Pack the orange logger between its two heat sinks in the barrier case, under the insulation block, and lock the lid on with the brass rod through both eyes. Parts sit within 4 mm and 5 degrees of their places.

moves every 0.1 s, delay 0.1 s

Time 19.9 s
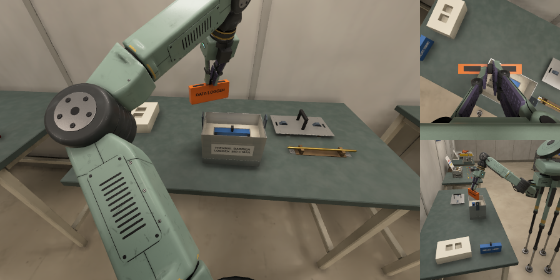C540 R502553389484589542593500536010e455541308

R529504487500520500500
R528518487500519500500
R523535489500516500500
R517546492500511500500
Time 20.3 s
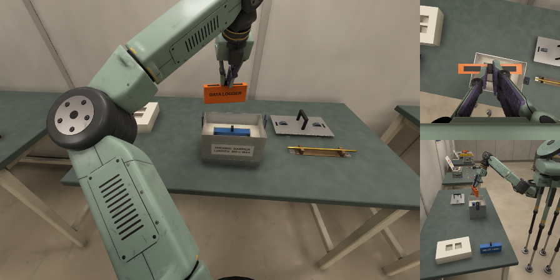C540 R514555384496589545600500508010e453543308

R512554494500508500500
R509551495500507500500e488532503
R507538496499505500500
R504524497499503500500
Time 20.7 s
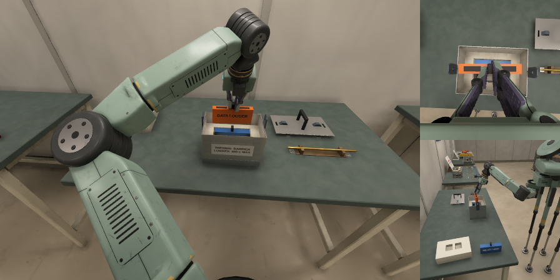C540 R520575381502589545600501494010e448555309

R502511498
R500503499
hold
hold
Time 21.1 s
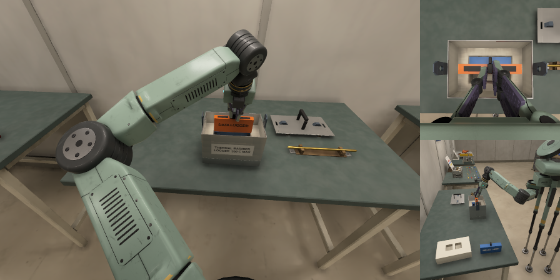C540 R521582381503590544600501492010e446559310

hold
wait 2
R500503500501500499500
R500508500
R500512500
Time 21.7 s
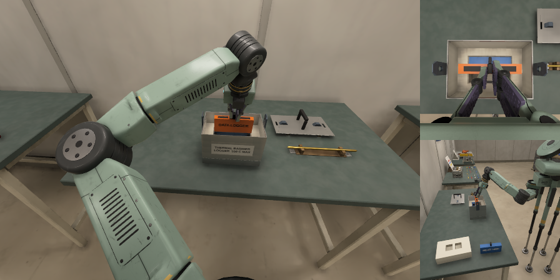C540 R521583381504589545600500492010e446560310

R500512500
R500513500
R499514499
R500518499
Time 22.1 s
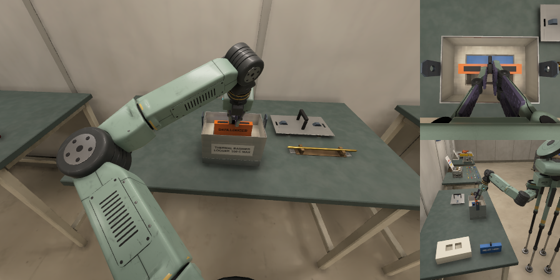C540 R521588381504589545600500492010e445563309

R500521500
R500523500
R500521500
R500516500
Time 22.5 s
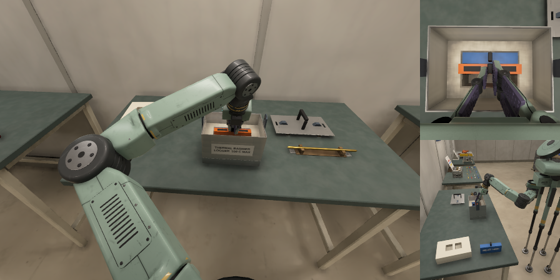C540 R521597381504589545600500492010e444567309

R500509499
R500503499
hold
R500499500
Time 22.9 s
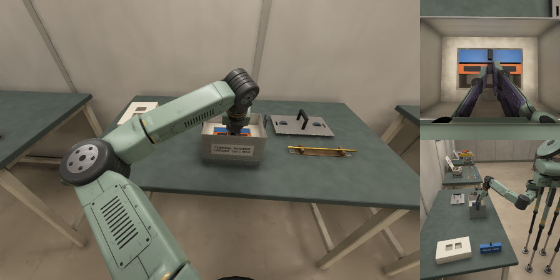C540 R521601381504589545600500492010e443569309

hold
R500500500500501500514
hold
hold
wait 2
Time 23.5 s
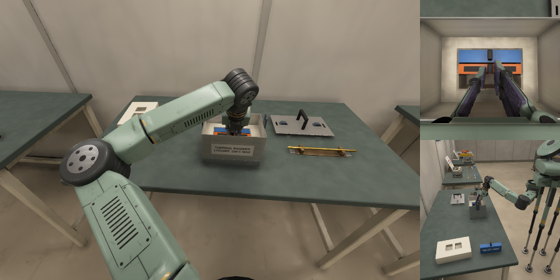C540 R521601381504589545600500491020e443570309

hold
R500499500500500500510
R500492500
R498482500500499500509
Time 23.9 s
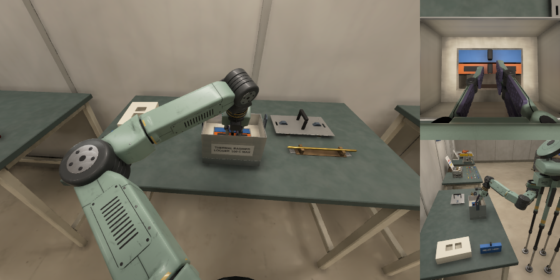C540 R521601381504589545600500491031e443569309

R491468500499496500500
R482459500499493499500
R472455501499490499500
R464455501499487499500
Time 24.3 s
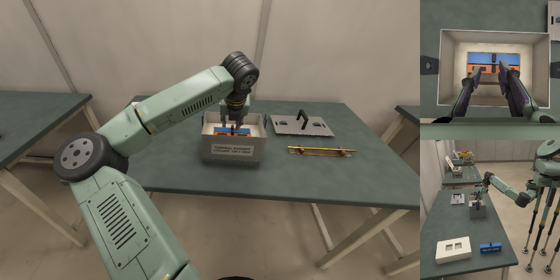C540 R517590381503590544600499496036e443563308

R460459501498486499500
R457463501498485498500e495483488
R451470501498483498500e493487487
R448479501498481499500
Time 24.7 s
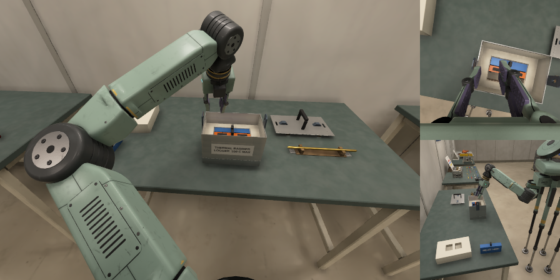C540 R501572381496591542599497515036e441555302

R445490501497480499500
R445500501497480499500e489491480
R445509501498480498500e488490477
R444513501498480499500
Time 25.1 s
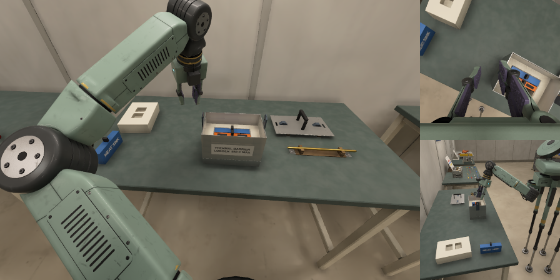C540 R480568382488592536591496541036e437552296

R444515501498480499500
R445517501498480498500
R445517501498480498500
R444516500497480499500
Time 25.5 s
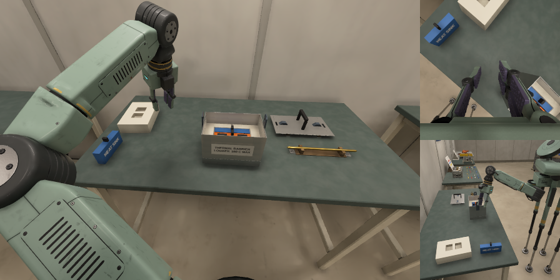C540 R457573382481594529576495565036e432551289

R445516501497480499500
R445517501498480499500
R445519501498480499500
R446519500498481499500
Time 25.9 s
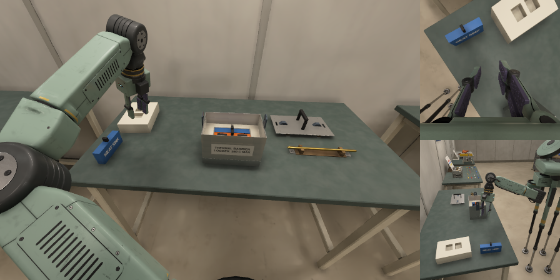C540 R434580383477595519554496584036e431553288

R447520501498481498500
R448521501498481499500
R450524501498482499500
R455526501498484499500
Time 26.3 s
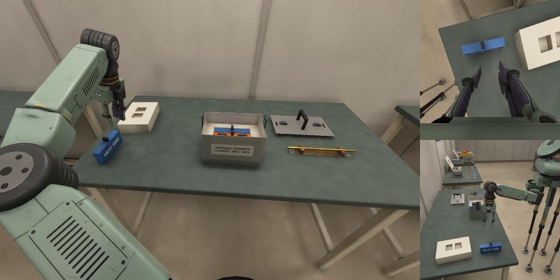C540 R411588383475597509528498596036e432557291

R470525501499489500500
R488520502500495501500
R498512501
hold
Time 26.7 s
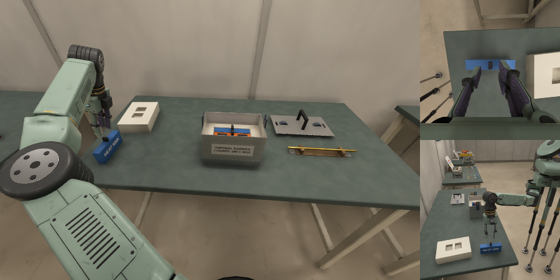C540 R399598383476597503512500599036e434561296

hold
R501499501
hold
hold
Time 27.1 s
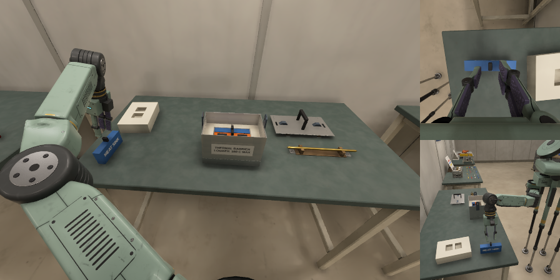C540 R398600383475597503512500599036e433561296

hold
R500505500
R500511500
R500516500
R501518500
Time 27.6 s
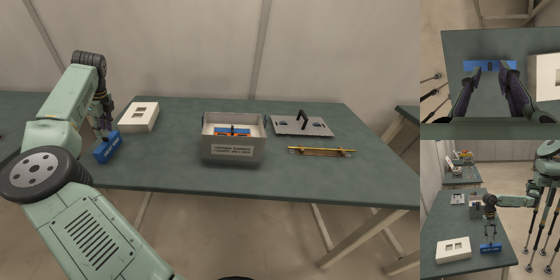C540 R398601383475597503512500599036e433562295

R500516500
R500513500
R500507500
hold
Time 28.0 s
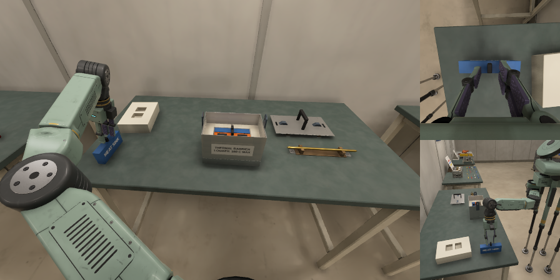C540 R399608383475597503512500599036e431566294

hold
R500500500500500500464
hold
hold
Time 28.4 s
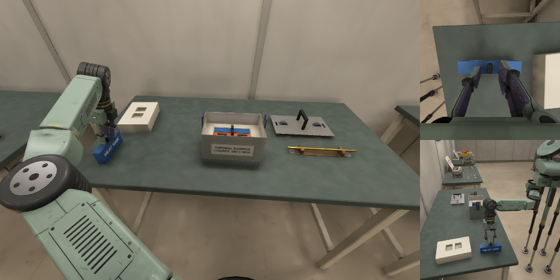C540 R399609383475597503512500599035e431566294

hold
hold
hold
hold
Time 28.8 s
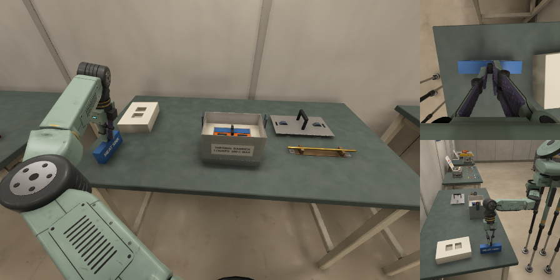C540 R399609383475597503512500599010e431566294

hold
hold
hold
R501492500500501500500
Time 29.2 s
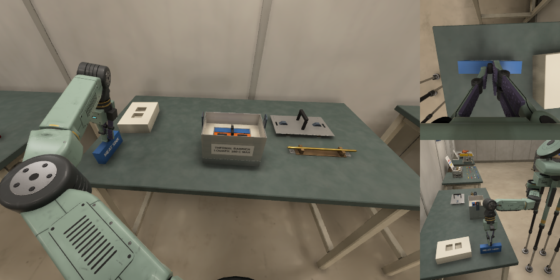C540 R399609383475597503512500599010e431566294

R505483500500502500500
R518470499500507500500
R533462497500512500500
R544460497500515501500e498485489
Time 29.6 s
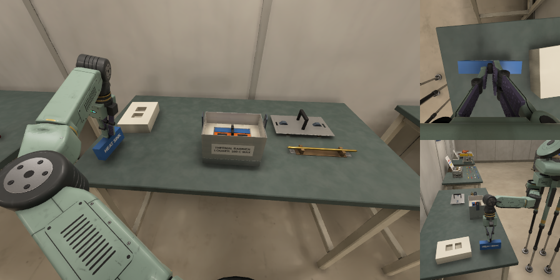C540 R404601383476597505519500598010e432563293

R546464496500516500500
R548466497500517500500
R548465496500518500500
R549464496500518500500
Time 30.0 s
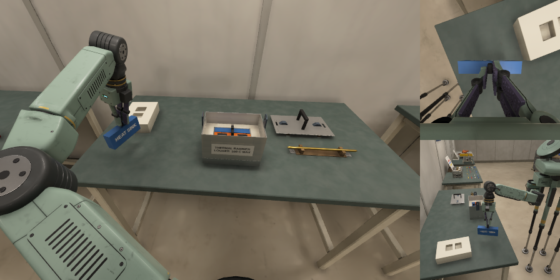C540 R423587382477597510541500591010e431557290

R549465496500518500500
R549465497500518500500
R549465497500518500500
R548465496500517500500
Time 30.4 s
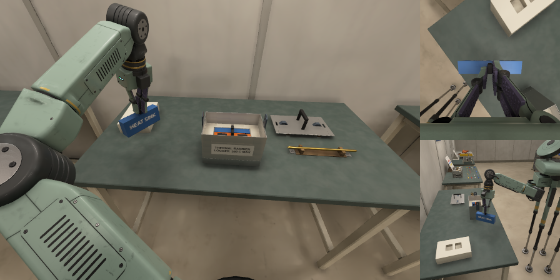C540 R442574380480597515563501578010e433550290

R550465496501517500500
R549465496501517500500
R548466497500518500500
R548466497500518500500
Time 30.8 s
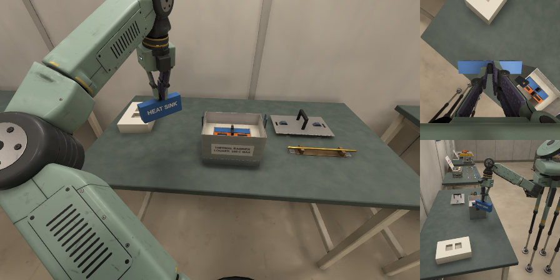C540 R462560378484597520580500560010e438544292

R549466496500517500500
R549465496501517500500e522486514
R548466496501517500500
R549470496500518500500
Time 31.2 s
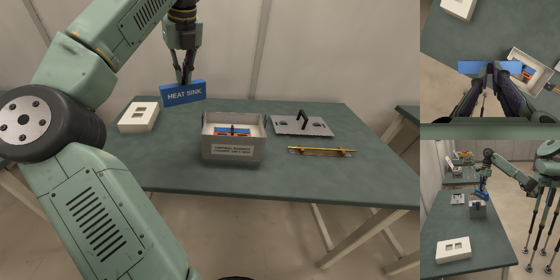C540 R482546377490597523592500538010e447537298

R551475496500519500500
R553491496501519500500
R549510496501518500500
R538532497500514500500
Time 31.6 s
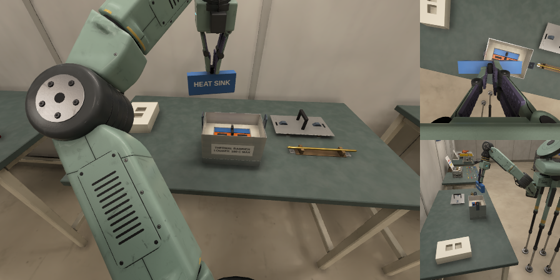C540 R504540375496597525599501512010e457533304

R527545498500510499500
R519553498500507499500
R516555498500505499500
R514555498500505500500e488532508
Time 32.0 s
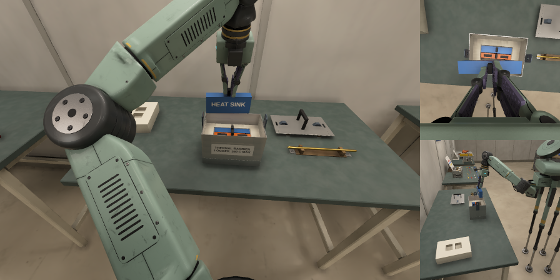C540 R515559374500597526600500498010e454541307

R513550498499505500500
R510538499499504500500
R507524499500502500500
R503510499
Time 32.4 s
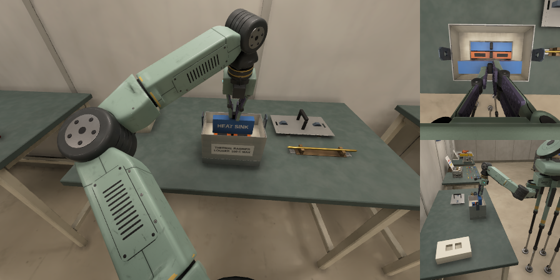C540 R520578374502597525600500492010e450552310

hold
hold
R500498499
R500498499
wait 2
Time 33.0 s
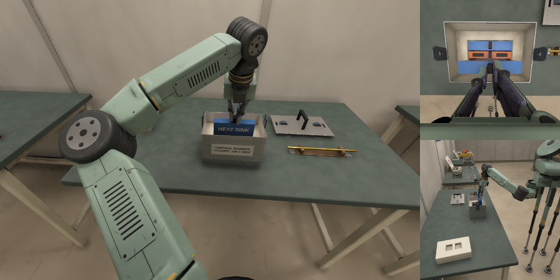C540 R520580374502597525600500492010e450554311

R500502499500501499500
R500507499
R500512499
R500513500
R500513499
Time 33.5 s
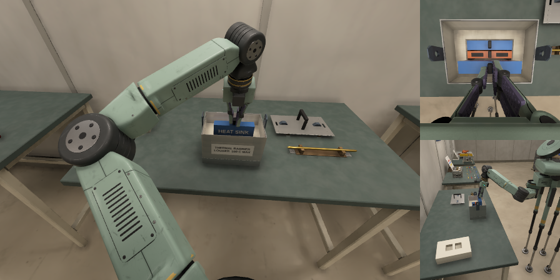C540 R520583374503597525600499491010e449556310

R500513499
R500517499
R500521499
R500524500
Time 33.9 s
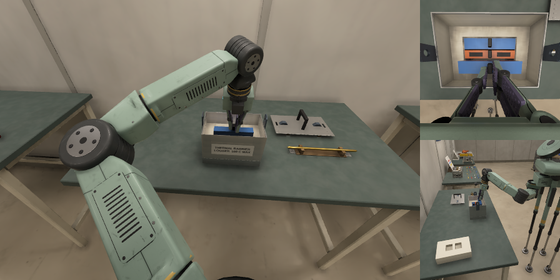C540 R520591374503597526600500491010e447561310

R500522500
R500516499
R500510499
R500503499
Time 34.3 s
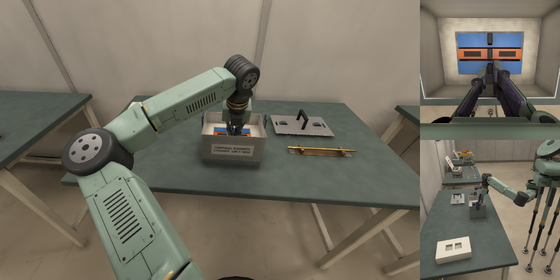C540 R520600374503597525600499491010e446564310

hold
hold
R500500500500500500514
hold
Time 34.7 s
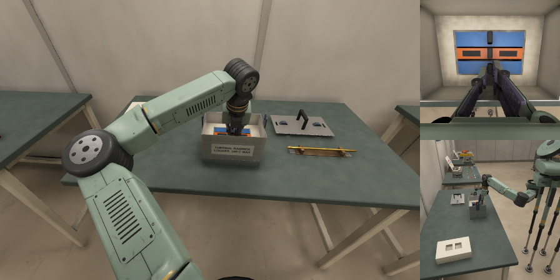C540 R520601374503597525600500491010e445565310

hold
hold
hold
hold
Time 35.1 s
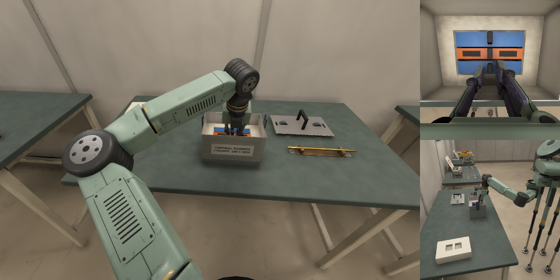C540 R520601374503597525600500491024e445565310

R500497499500500500510
R500492500
R500482500
R500471500
R500464500
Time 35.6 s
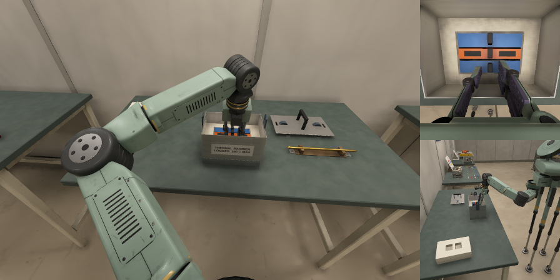C540 R520598374503597525600500491034e446563310

R500461500
R500467500
R500476500
R500488500
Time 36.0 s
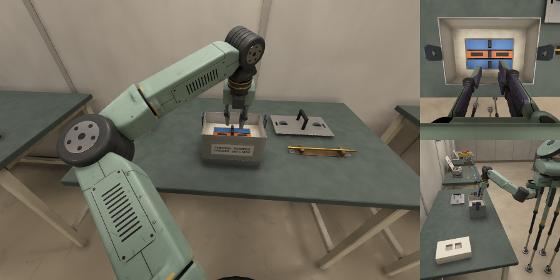C540 R520583374503597525600499491034e449555310

R500495500
R500499500
hold
hold
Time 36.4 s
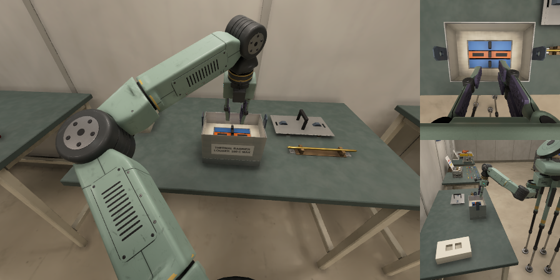C540 R520579374503597525600500491034e449553310

hold
hold
R500501500
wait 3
B503501500
B511504500
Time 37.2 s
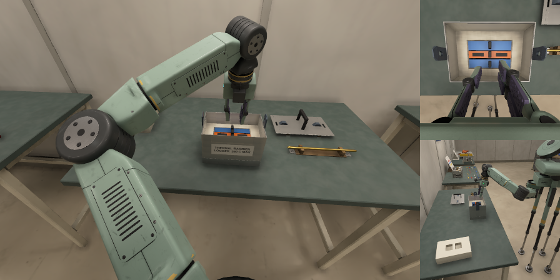C540 R520580374503597525600500491034e449553310

B524510500
B537515500
B548520501
R500501502 B555523501
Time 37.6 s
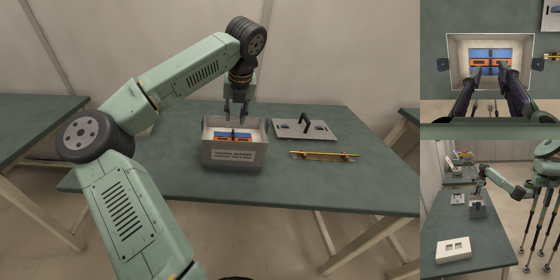C540 R520580374503597526600500491034e449553310

B560525501
B560525500
B559524500
B555523500
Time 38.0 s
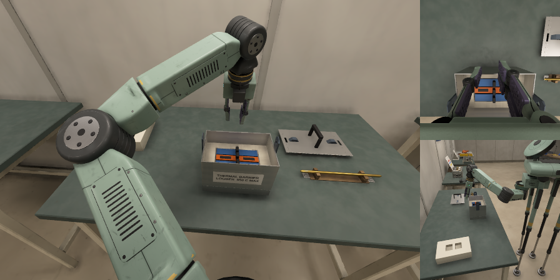C540 R520580374503597525600500491034e450553310

B548519501
B537515501
B524510500
B511505500
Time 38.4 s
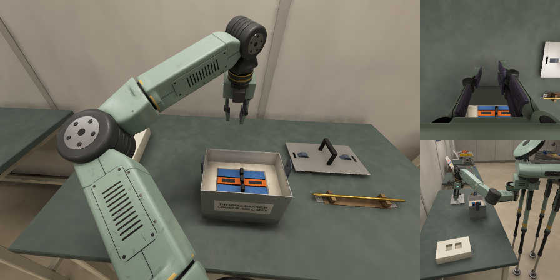C540 R520580374503597525600499491034e450553310

hold
hold
hold
hold
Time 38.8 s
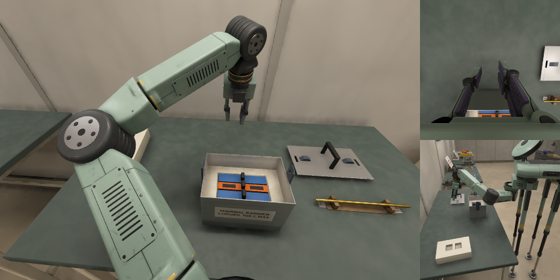C540 R520580374503597525600500491034e450553311

hold
hold
R493501500500497500510
R485503501500493500500
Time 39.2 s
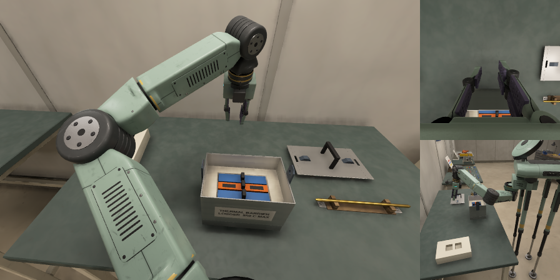C540 R520580374503597525600500491034e450553310

R472505502499488500500
R462507503499483499500
R456508504499481499500
R455508504499480499500
